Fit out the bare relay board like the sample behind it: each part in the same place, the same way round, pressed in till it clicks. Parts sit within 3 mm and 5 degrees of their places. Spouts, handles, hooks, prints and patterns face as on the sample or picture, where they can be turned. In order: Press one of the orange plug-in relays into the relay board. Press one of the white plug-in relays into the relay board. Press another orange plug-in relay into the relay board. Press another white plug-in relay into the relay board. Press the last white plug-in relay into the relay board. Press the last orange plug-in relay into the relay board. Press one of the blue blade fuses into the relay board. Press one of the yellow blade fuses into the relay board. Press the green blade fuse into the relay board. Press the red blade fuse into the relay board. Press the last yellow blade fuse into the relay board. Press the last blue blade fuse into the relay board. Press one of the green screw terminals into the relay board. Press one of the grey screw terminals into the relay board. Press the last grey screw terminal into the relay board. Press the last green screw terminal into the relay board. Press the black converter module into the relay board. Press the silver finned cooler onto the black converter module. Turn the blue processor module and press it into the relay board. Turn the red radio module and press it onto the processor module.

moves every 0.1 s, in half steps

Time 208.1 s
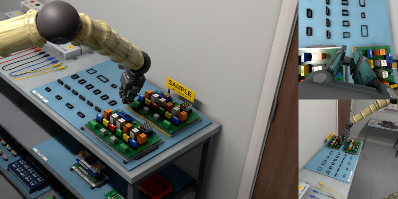C534 R492757641481590539588498547021e445635540

R497500442498440501500
R498504452498454501500
R499508456496478501500
R499510466
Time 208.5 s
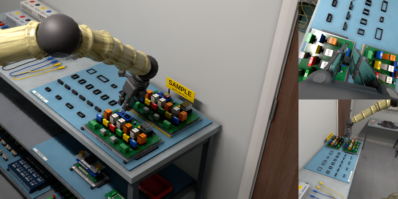C534 R492758631471590532573499568021e446641533

R498514482
R498514494500500500500
R500510500
hold
